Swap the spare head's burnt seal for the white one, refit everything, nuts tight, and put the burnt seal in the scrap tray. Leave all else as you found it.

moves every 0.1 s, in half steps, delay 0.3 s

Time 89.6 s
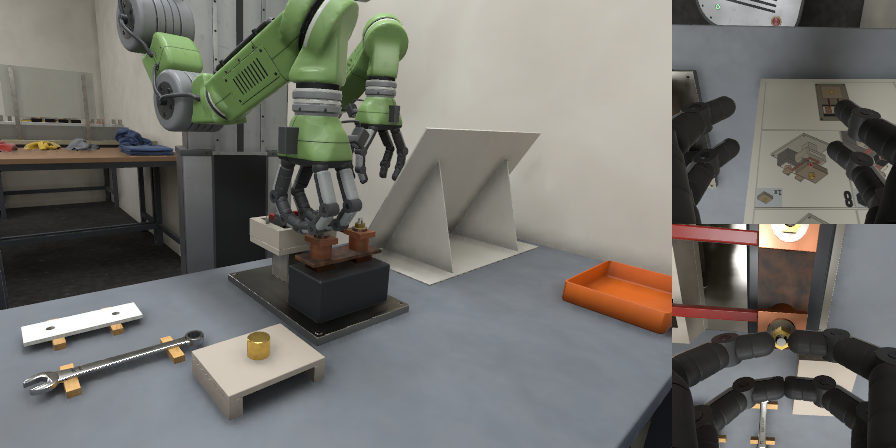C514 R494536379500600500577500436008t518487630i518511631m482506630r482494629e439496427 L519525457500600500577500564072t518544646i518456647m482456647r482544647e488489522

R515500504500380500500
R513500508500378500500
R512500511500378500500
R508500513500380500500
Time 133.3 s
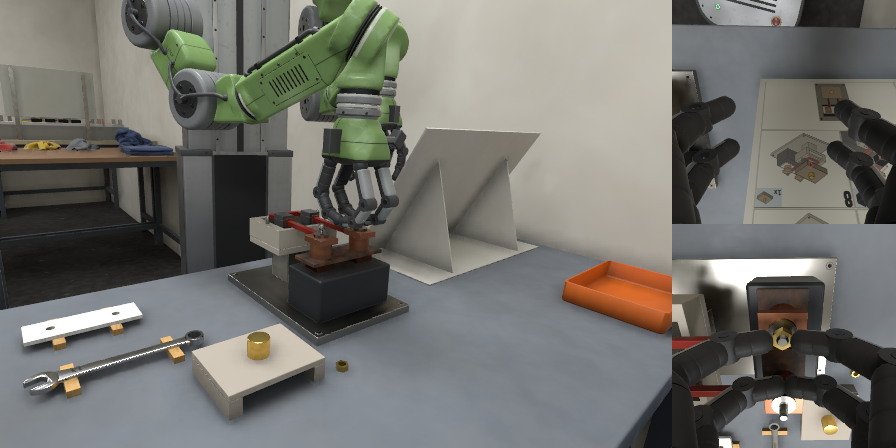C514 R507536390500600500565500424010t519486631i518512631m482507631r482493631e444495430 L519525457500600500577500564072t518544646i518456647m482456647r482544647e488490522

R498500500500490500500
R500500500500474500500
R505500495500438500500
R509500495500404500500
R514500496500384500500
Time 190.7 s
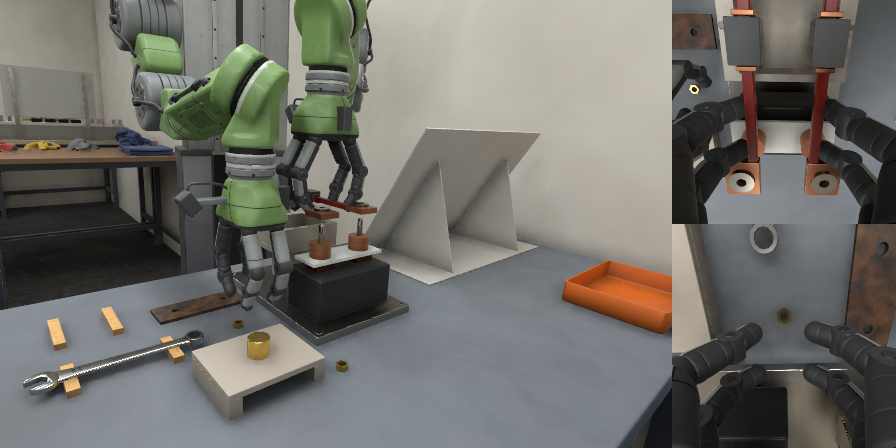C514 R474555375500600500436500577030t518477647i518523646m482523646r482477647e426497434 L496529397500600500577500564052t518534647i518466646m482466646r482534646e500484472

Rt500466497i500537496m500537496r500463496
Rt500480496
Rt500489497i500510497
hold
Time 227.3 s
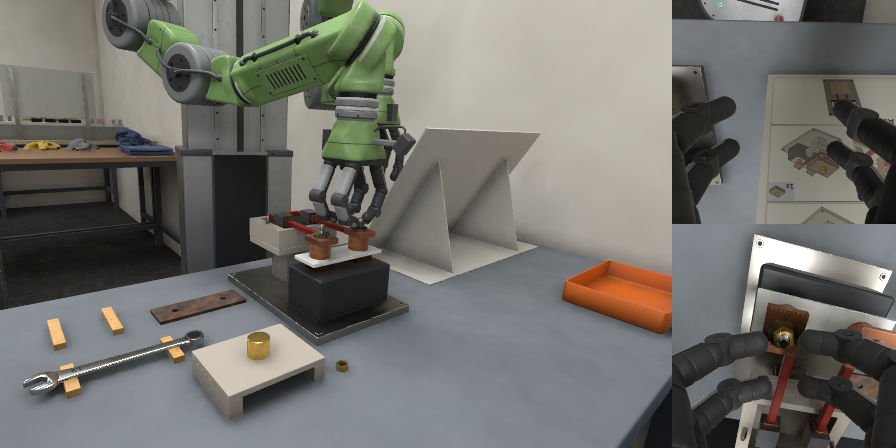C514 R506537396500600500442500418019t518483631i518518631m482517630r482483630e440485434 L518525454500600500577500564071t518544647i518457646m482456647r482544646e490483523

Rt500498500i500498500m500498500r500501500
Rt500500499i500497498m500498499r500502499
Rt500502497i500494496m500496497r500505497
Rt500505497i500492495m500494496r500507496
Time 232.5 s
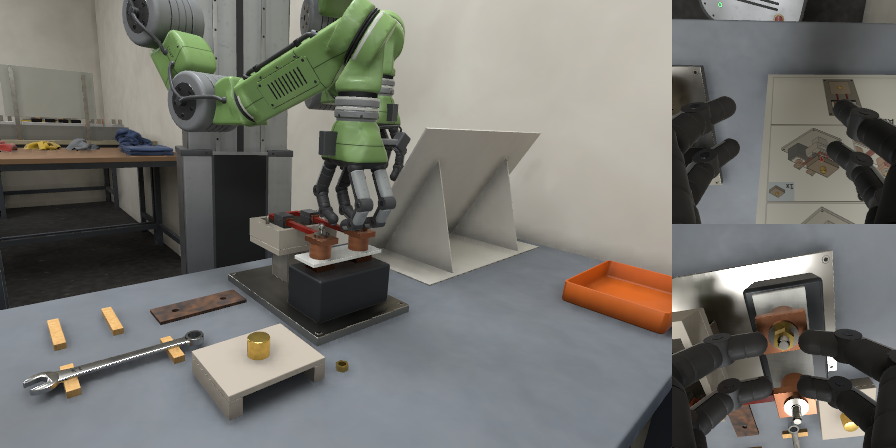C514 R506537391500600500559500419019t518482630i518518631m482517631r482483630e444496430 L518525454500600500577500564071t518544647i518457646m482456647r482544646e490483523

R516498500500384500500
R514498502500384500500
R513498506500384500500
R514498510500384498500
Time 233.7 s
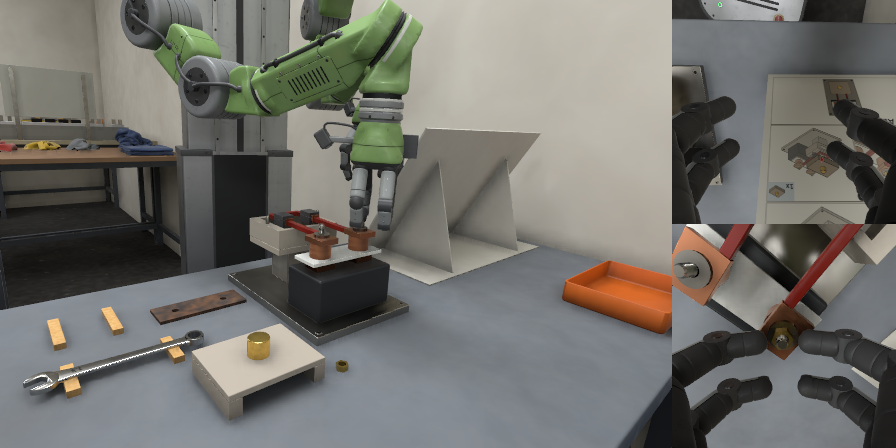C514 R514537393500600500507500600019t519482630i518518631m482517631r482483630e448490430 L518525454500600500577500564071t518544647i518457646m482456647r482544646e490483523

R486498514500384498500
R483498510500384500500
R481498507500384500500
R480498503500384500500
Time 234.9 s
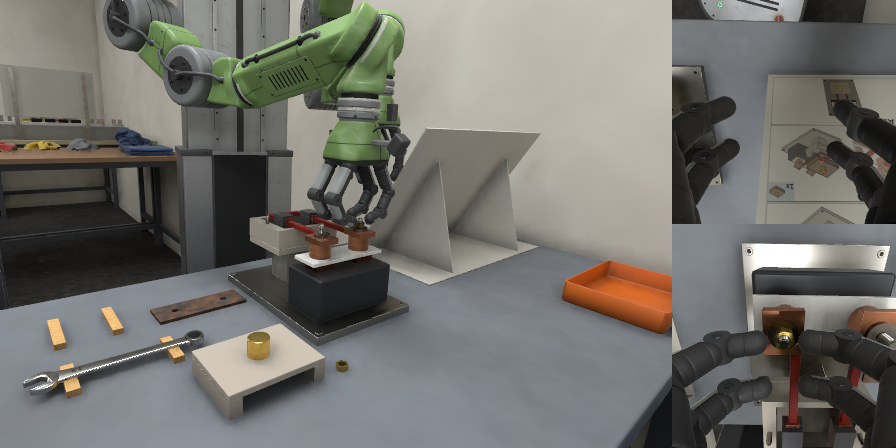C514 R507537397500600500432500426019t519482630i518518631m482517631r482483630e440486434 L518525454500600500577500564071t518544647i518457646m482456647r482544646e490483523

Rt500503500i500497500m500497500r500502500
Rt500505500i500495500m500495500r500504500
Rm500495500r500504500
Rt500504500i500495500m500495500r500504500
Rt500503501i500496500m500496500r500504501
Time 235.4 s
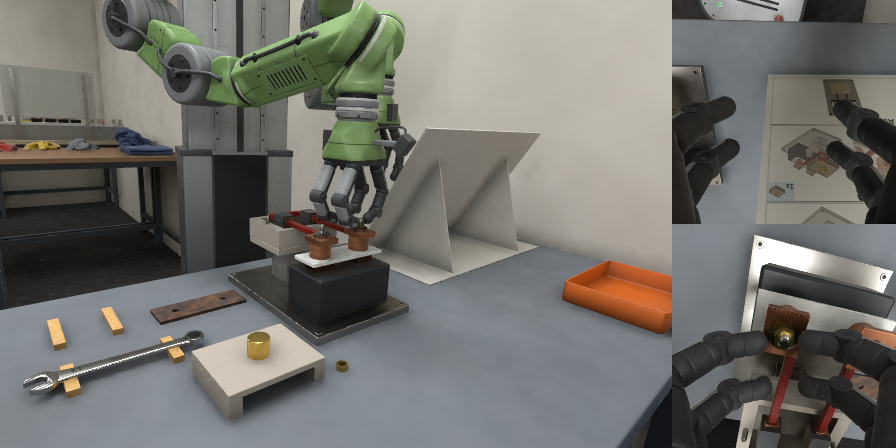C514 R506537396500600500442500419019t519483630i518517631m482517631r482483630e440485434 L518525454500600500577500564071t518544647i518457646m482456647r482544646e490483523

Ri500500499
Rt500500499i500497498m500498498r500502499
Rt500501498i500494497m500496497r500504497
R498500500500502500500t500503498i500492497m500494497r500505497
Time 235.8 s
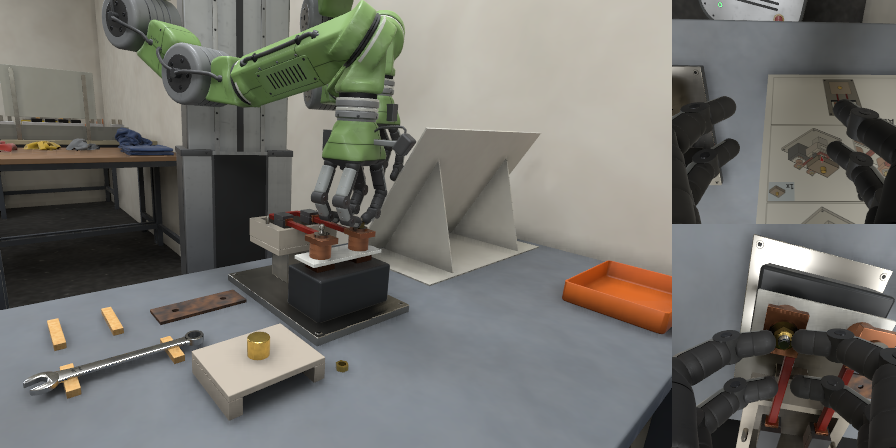C514 R506537396500600500442500419009t519488631i518513631m482511631r482488630e440485434 L518525454500600500577500564071t518544647i518457646m482456647r482544646e490483523

R498500502500510500500i500493498
R501500504500524500500r500502499
R505502509500562500500m500498500
R510502511500598500500
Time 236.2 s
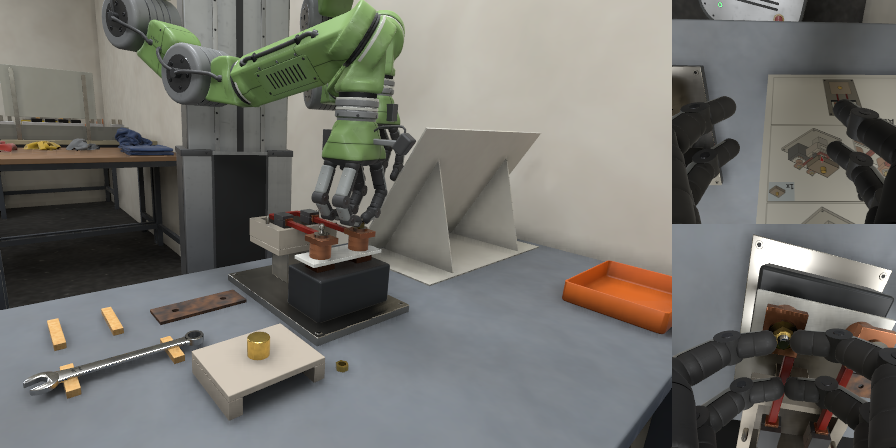C514 R506537396500600500441500419008t519488630i518512630m482506628r482493629e440485434 L518525454500600500577500564071t518544647i518457646m482456647r482544646e490483523

R514502510500618500500
R517502506500622500500
R516502502500624500500
R516502498500624500500
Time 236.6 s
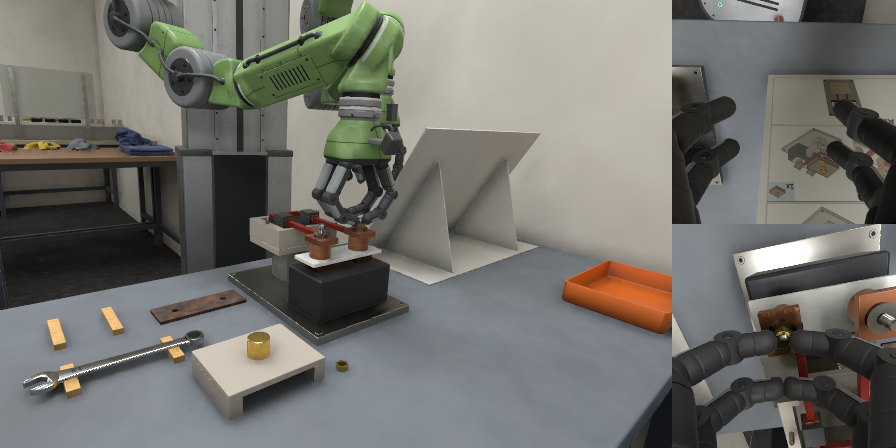C514 R508537397500600500409500458008t519488630i518512631m482506629r482493629e441486434 L518525454500600500577500564071t518544647i518457646m482456647r482544646e490483523

R515502494500624500500
R515502490500622500500
R511502488500622498500
R508502485500622498500
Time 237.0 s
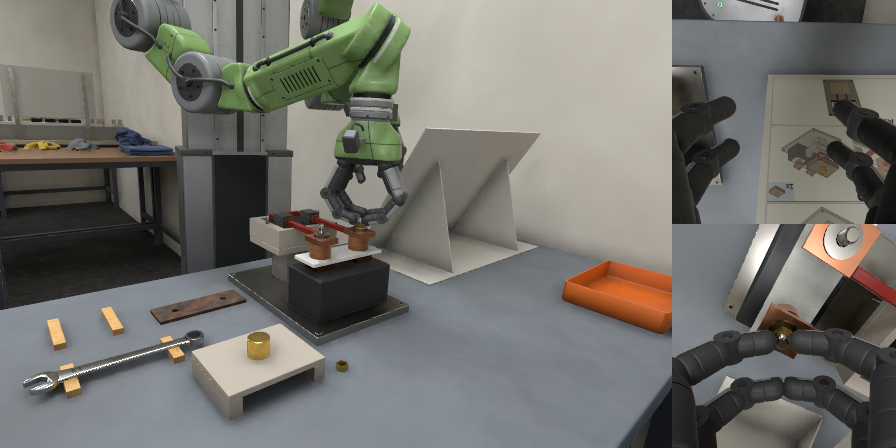C514 R512537398500600499409500542008t519488630i518512631m482506629r482492629e444488433 L518525454500600500577500564071t518544647i518457646m482456647r482544646e490483523

R504502483502622498500
R500502482502624500500
R496502482500624500500
R492502483500622500500
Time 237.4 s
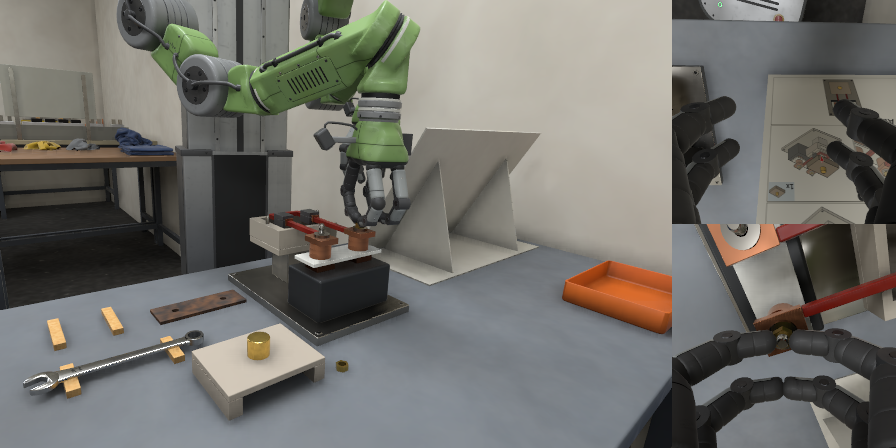C514 R514537395500600499474501596008t519488630i518512631m482506629r482492629e448490431 L518525454500600500577500564071t518544647i518457646m482456647r482544646e490483523

R488502486500622500500
R484502488500622500500
R481502491500624500500
R479502495500624500500
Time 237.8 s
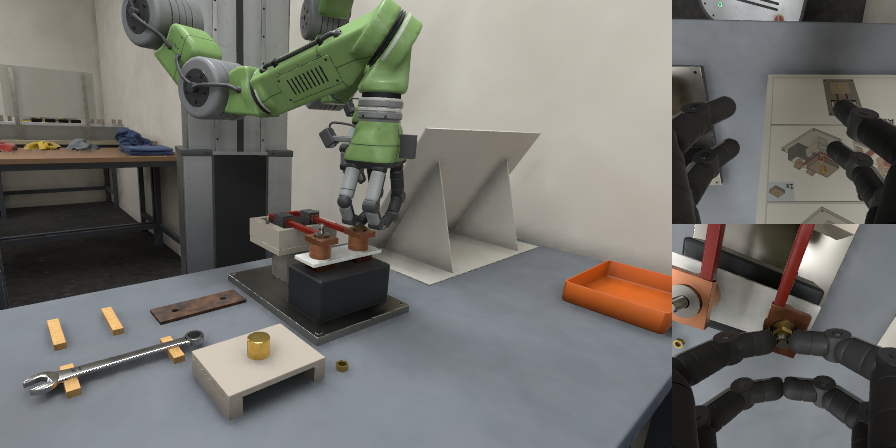C514 R514537391500600500557500582008t519488630i518511631m482506629r482492629e449491429 L518525454500600500577500564071t518544647i518457646m482456647r482544646e490483523

R478502499498622500500
R478502503498622500500
R479502507500622500500
R481502511500614500500
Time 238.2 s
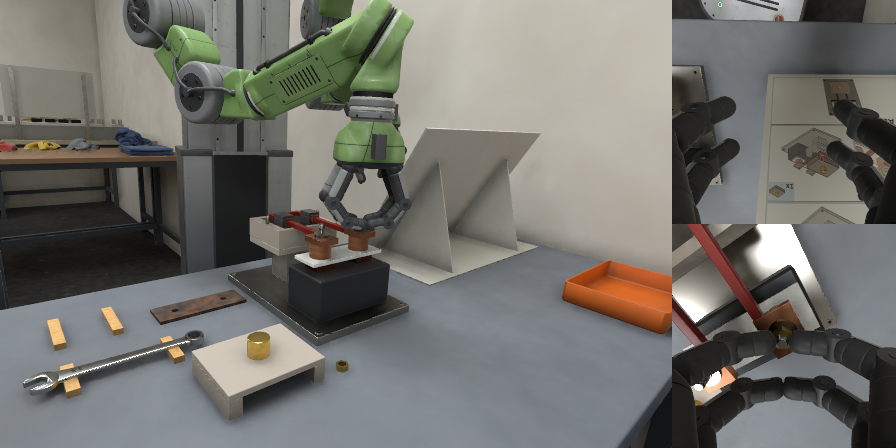C514 R510537389500600500600500509008t519488630i518511631m482506629r482492629e447492428 L518525454500600500577500564071t518544647i518457646m482456647r482544646e490483523

R487502508500574500500
R493502505500530500500t500504498i500493497m500498499r500503499
Rt500505497i500492496m500497498r500504498
Ri500491495m500496498
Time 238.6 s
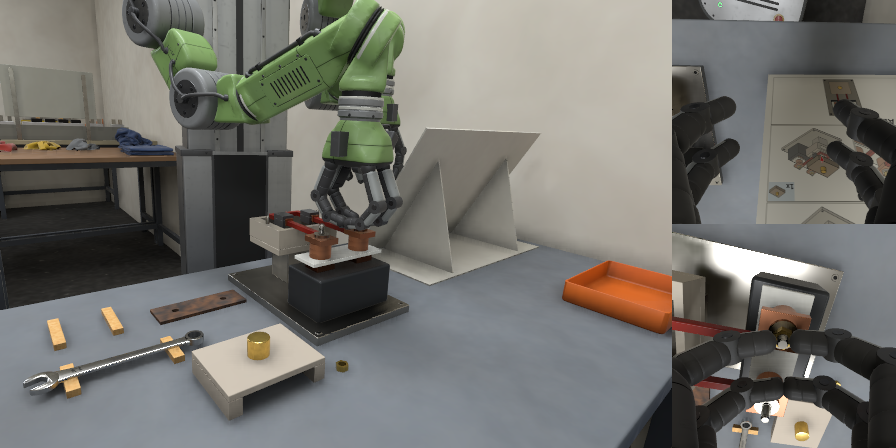C514 R507537390500600500575500434008t519488630i518512631m482506629r482492629e445495430 L518525454500600500577500564071t518544647i518457646m482456647r482544646e490483523

Rt500504497i500493496m500497498
Rt500501499i500497499m500499499r500501499
Rt500499500i500501500m500501500r500499500
Rt500498500m500502500r500498500
Rt500497500i500503500m500502500r500497500
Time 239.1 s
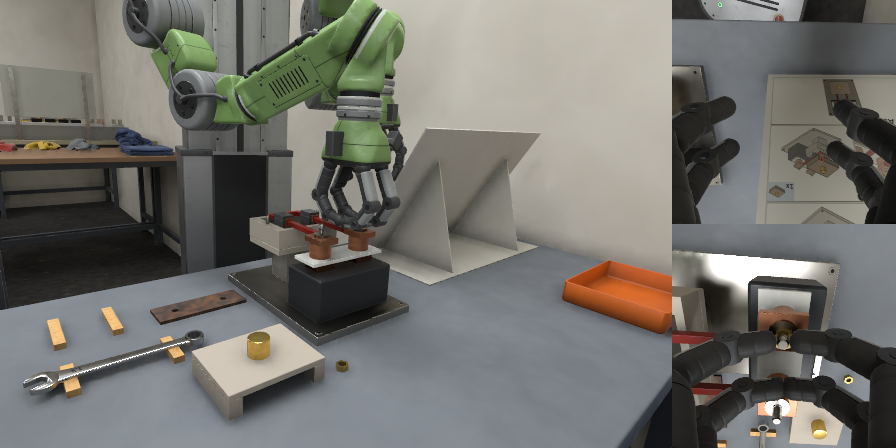C514 R507537390500600500571500430008t519488630i518512631m482505629r482493629e444495430 L518525454500600500577500564071t518544647i518457646m482456647r482544646e490483523

Rt500497500i500503500m500503500r500497500
Rt500495500i500506500m500508500r500493500
Ri500506500m500510501r500492501
Ri500503500m500508502
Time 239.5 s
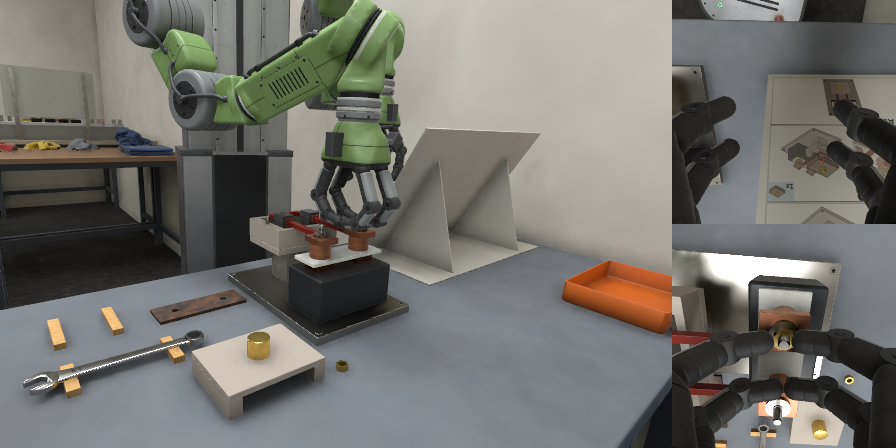C514 R507537390500600500571500430012t519486630i518514631m482508629r482491629e444495430 L518525454500600500577500564071t518544647i518457646m482456647r482544646e490483523

Rm500505502r500496502
R500496500r500498501
R500476500
R498458498500492500500
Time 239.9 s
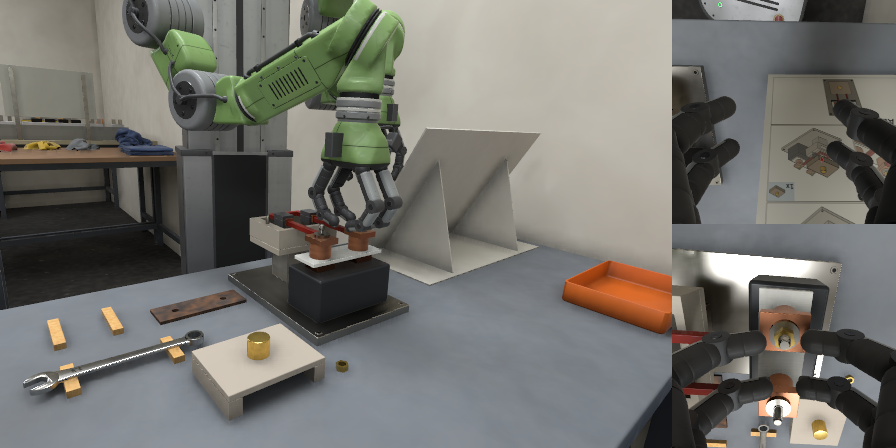C514 R507538390500600500572500430022t519481630i518519631m482517630r482483629e444495430 L518525454500600500577500564071t518544647i518457646m482456647r482544646e490483523

R498456486500462500500
R498464472500430500500
R501474462500406500500
R500484460500396500500
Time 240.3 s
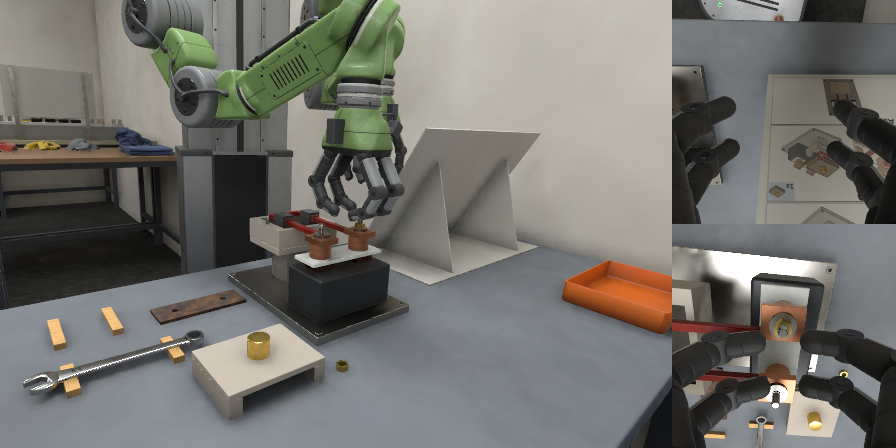C514 R507532390500600500575500434022t519481630i518519631m482518631r482482630e445494429 L518525454500600500577500564071t518544647i518457646m482456647r482544646e490483523

R500494458498392500500
R500504456498392500500
R500514456500392500500
R498522458500392500500
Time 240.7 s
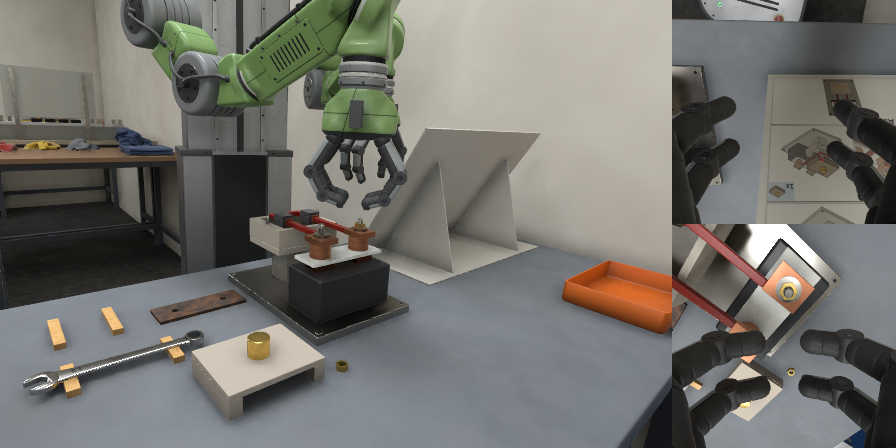C514 R507528382500600500600500494022t519481630i518519631m482518631r482482630e448489425 L518525454500600500577500564071t518544647i518457646m482456647r482544646e490483523

R498526458498392498500
R498530458498392498500
R500534458498392500500
R500540458500392500500
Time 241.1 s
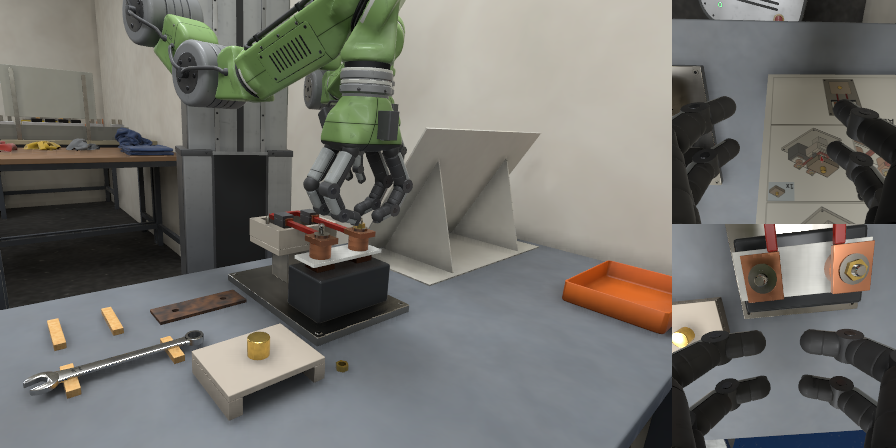C514 R507531372500600500575500566022t519481630i518519631m482518631r482482630e449486420 L518525454500600500577500564071t518544647i518457646m482456647r482544646e490483523

R500554458500392498500
R498568458498394498500
R499582462498404498500
R499584466498416498500
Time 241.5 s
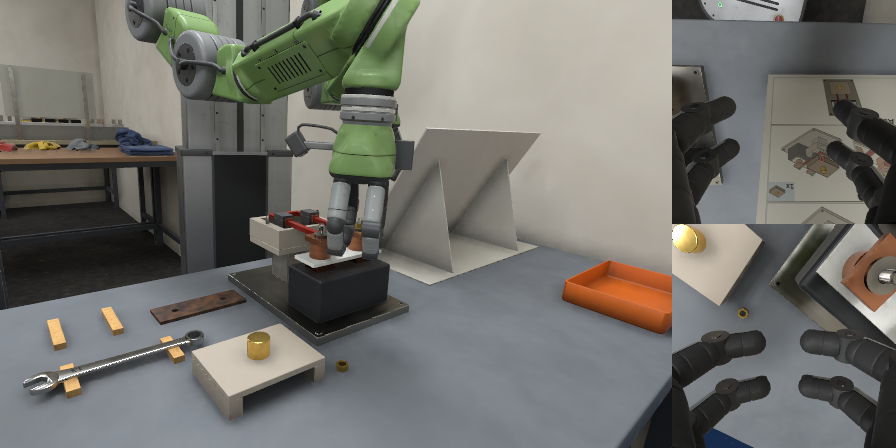C514 R508539363499600501508499600022t519481630i518519631m482518631r482482630e451483416 L518525454500600500577500564071t518544647i518457646m482456647r482544646e490483523

R499568476498436498500
R500546486498458498500
R499522492498478498500
hold
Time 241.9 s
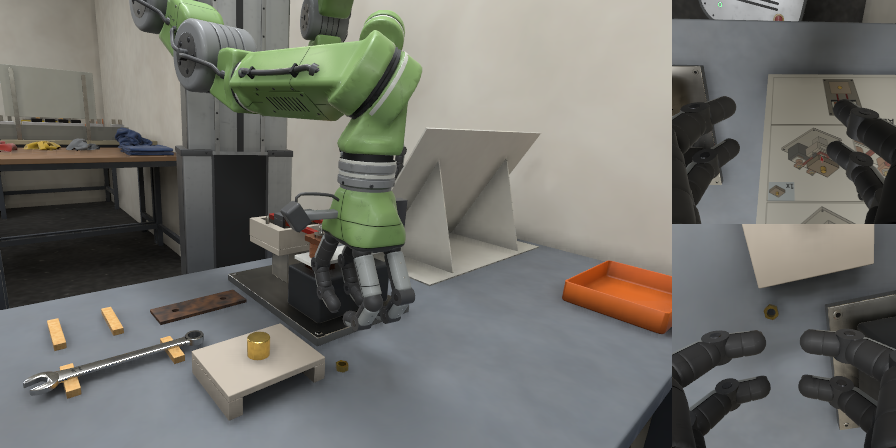C514 R508556356499600501445499584021t519481630i518519631m482518631r482482630e454481409 L518525454500600500577500564071t518544647i518457646m482456647r482544646e490483523

hold
hold
R499516504
R501534504
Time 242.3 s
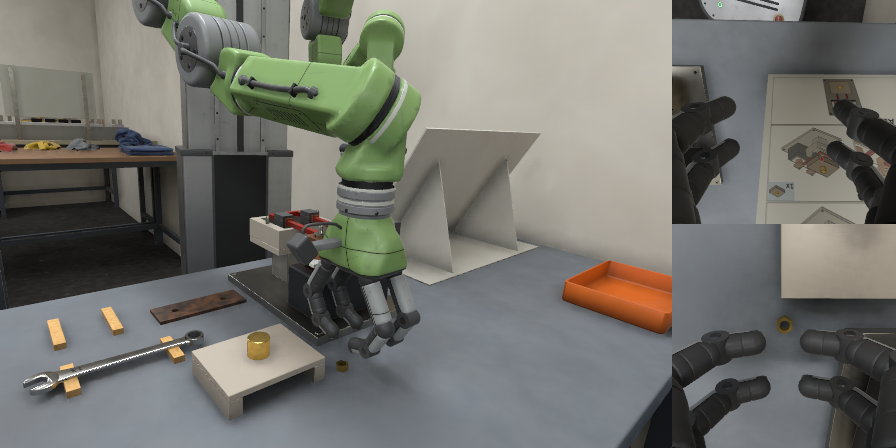C514 R508560354499600500434500575021t519481630i518519631m482518631r482482630e456479407 L518525454500600500577500564071t518544647i518457646m482456647r482544646e490482523

R501538504
R500528500
R498516502
hold
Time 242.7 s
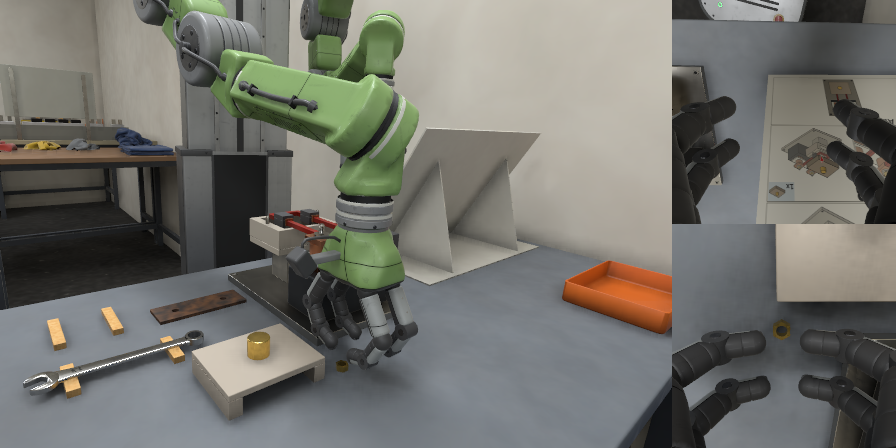C514 R508565354499600500434500575021t519481630i518519631m482518631r482482630e456479407 L518525454500600500577500564071t518544647i518457646m482456647r482544646e490482523

hold
hold
Rt500503501i500497500m500497500r500503500
Rt500506501i500495500m500495500r500505500
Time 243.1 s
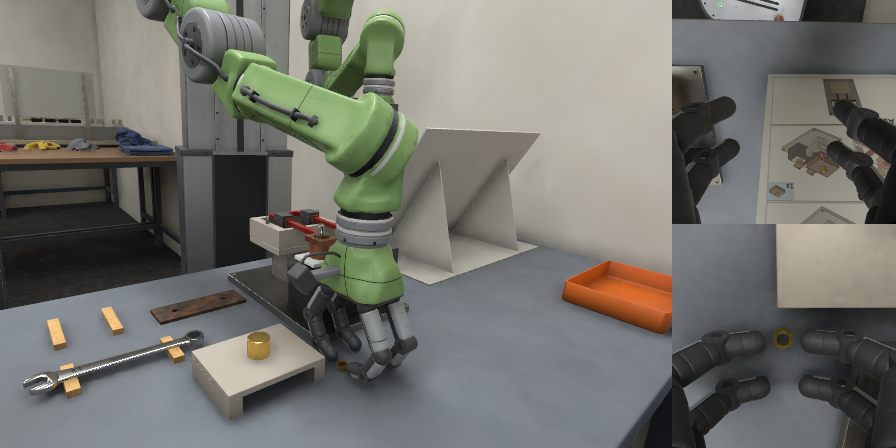C514 R508568354500600500434500575021t519481630i518519631m482518631r482482630e457478406 L518525454500600500577500564071t518544647i518457646m482456647r482544646e490482523

Ri500495500m500495500
Rt500504500i500495500m500495500r500505500
Rt500503500i500495500m500495500r500505500
Rt500503500i500495500m500495500r500505500
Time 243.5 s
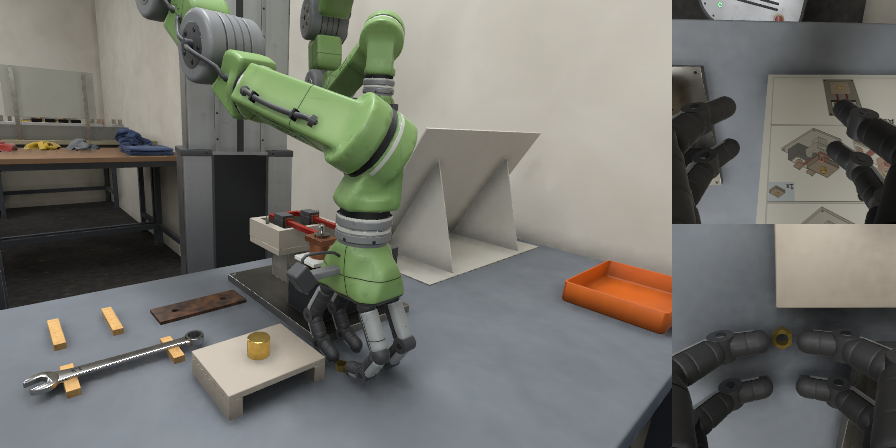C514 R508568354500600500434500575015t519485631i518516631m482515631r482485630e457478406 L518525454500600500577500564071t518544647i518457646m482456647r482544646e490482523

Rt500498499i500500499m500495500r500505500
Rm500495500r500505500
Rm500495500r500505500
Rt499503499i500496499m500498499r500501499
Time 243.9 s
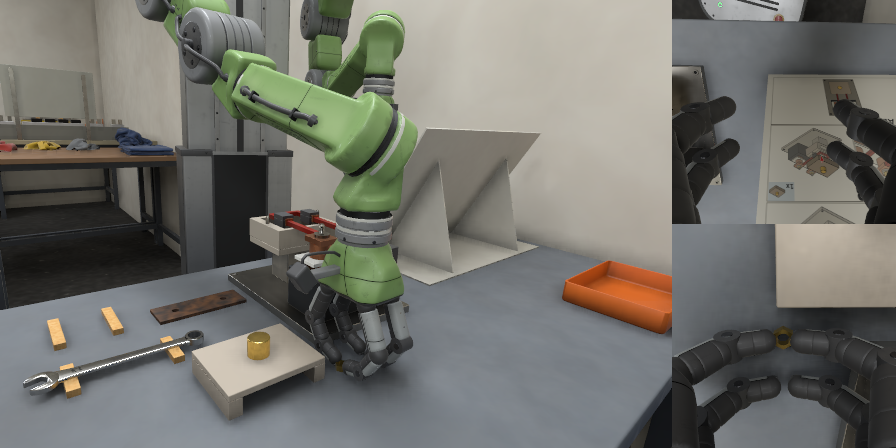C514 R508568354500600500434500575009t519488632i518512632m482509631r482490630e457478406 L518525454500600500577500564071t518544647i518457646m482456647r482544646e490482523

Rt500506498i500493497m500496496r500504496
Rt500507498i500491496m500494495r500506495
Rt500504498i500494497m500496497r500504497
R496488503
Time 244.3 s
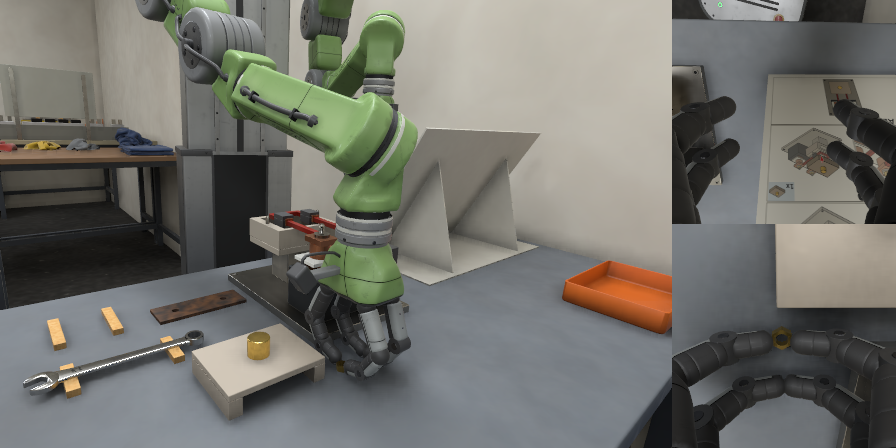C514 R508568354500600500434500575009t518487630i518512630m482506631r482493631e457478406 L518525454500600500577500564071t518544647i518457646m482456647r482544646e490482523

R496476503t500504498i500493497r500504498
R498466500500496498500t500505497i500492496m500495497r500505497
R497462505500490500500i500491496m500494497r500506497
R491448511500478500500
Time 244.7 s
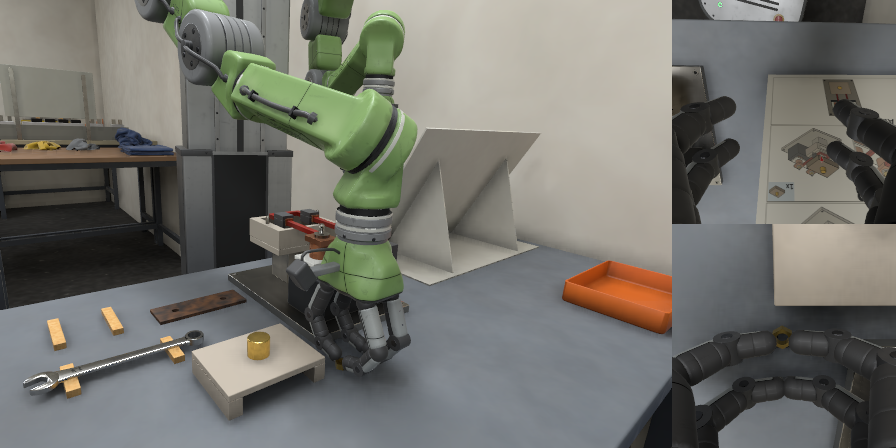C514 R508566355500600500434500575007t518488630i518511630m482506629r482494629e457479406 L518525454500600500577500564071t518544647i518457646m482456647r482544646e490482523

R489430520500464500500
R486408528500448500500
R483394535500434502500t500506497i500490495m500493496r500507497
R477402541500416502500
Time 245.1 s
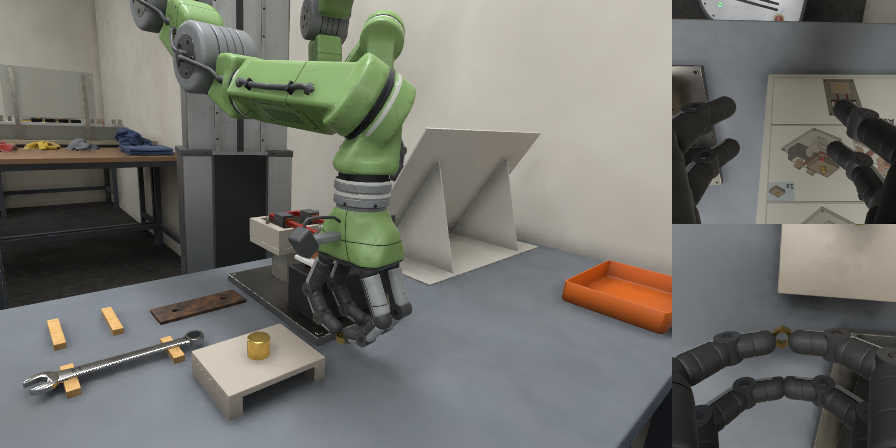C514 R507557356500600499426501567007t519488630i518511631m482506630r482494629e454481409 L518525454500600500577500564071t518544647i518457646m482456647r482544646e490482523

R472420548502402502500
R471438552503394504500
R471450554501392504500
R471466554500390502500
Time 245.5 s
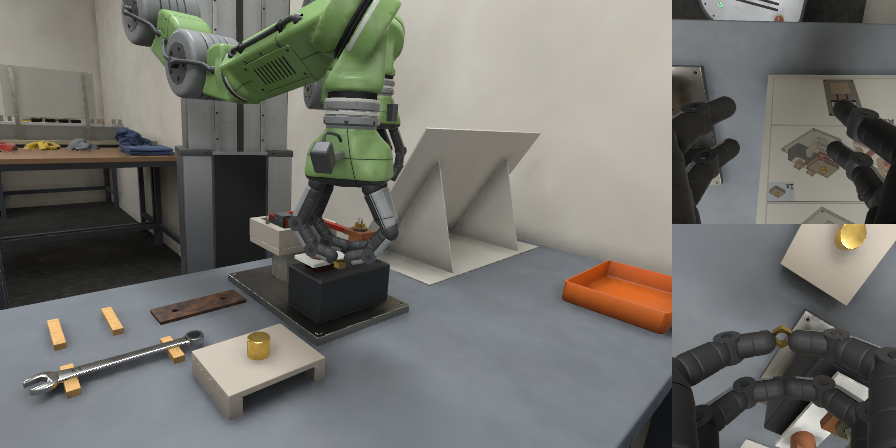C514 R503537363501600499403501523007t519488631i518511631m482506630r482494630e448483416 L518525454500600500577500564071t518544647i518457646m482456647r482544646e490482523

R471482554502390502500
R471500552503394504500
R472512548501400504500
R477516540500420502500
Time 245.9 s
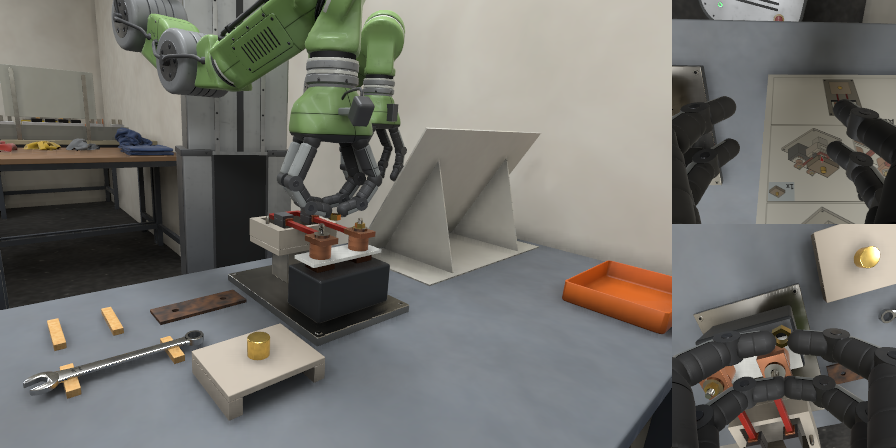C514 R498528374501600499414500449007t519487631i518511631m482506630r482494630e442482424 L518525454500600500577500564071t518544647i518457646m482456647r482544646e490482523

R484514528502444500500
R492510515502470500500e489490510 Le500502500
R497504505
hold
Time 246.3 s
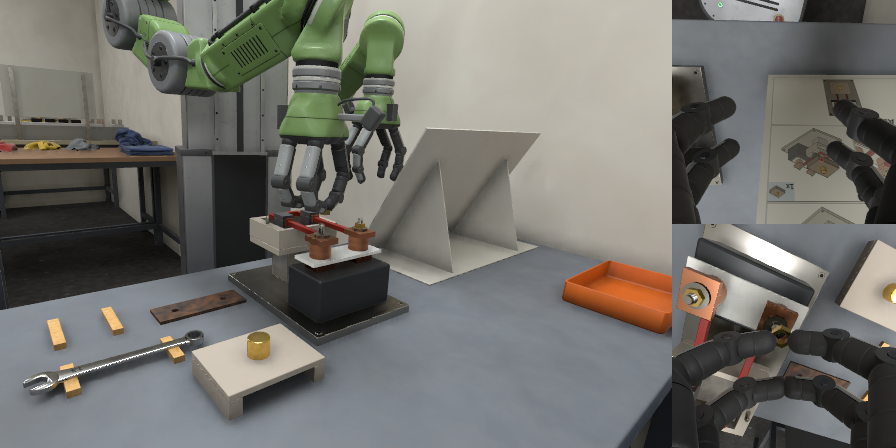C514 R493530383500600499462499408007t519487631i518511631m482506630r482494630e435481431 L518525454500600500577500564071t518544647i518457646m482456647r482544646e490483522

hold
R500506498
R500512498
R498516498
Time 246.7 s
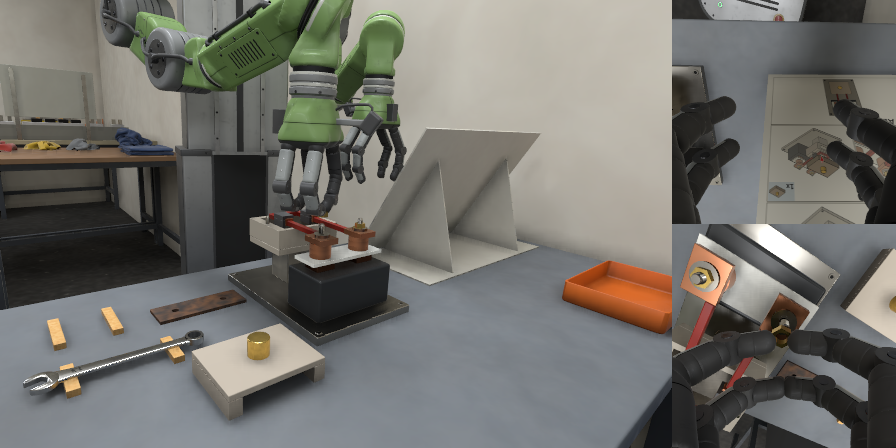C514 R492531384500600500470500405007t519487631i518511631m482506630r482494630e433480433 L518525454500600500577500564071t518544647i518457646m482456647r482544646e490483522

R498514500
R498508500
R498502502
hold
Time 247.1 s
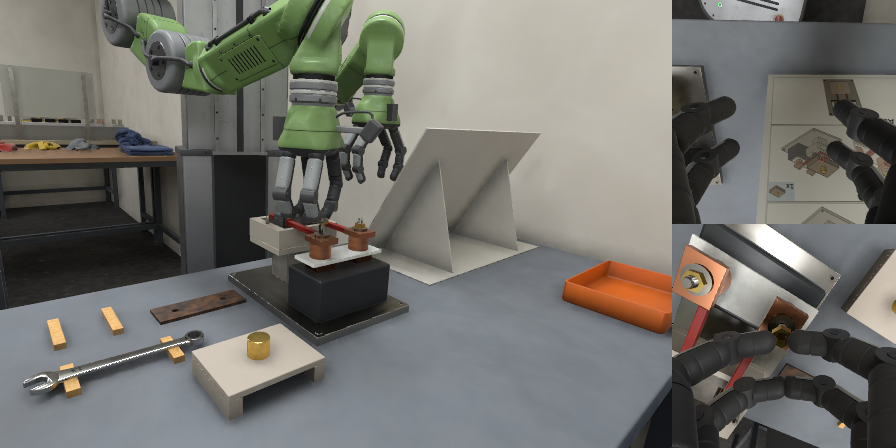C514 R492534383500600500470500405007t519487631i518511631m482506630r482494630e434481432 L518525454500600500577500564071t518544647i518457646m482456647r482544646e490483522

hold
R498502500
R498506500
R498508502
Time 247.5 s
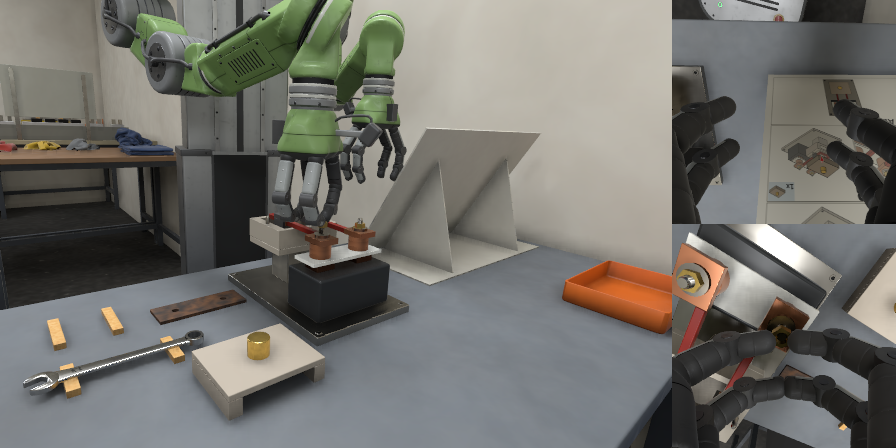C514 R492535383500600500470500405007t519487631i518511631m482506630r482494630e433481433 L518525454500600500577500564071t518544647i518457646m482456647r482544646e490483522

R498508502
hold
hold
R500504502500510502500
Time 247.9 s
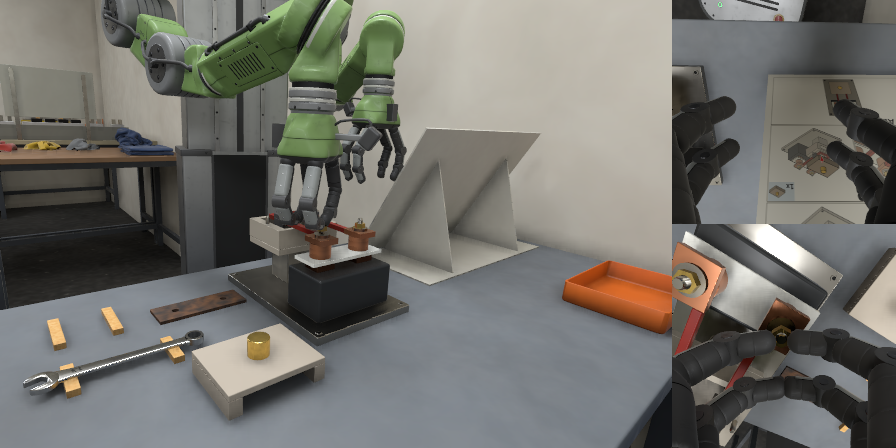C514 R492536383500600500470500405007t519487631i518511631m482506630r482494630e433482433 L518525454500600500577500564071t518544647i518457646m482456647r482544646e490483522

R501504504500526502500
R503504510500562500500
R508504513500596500500
R512504514500616500500
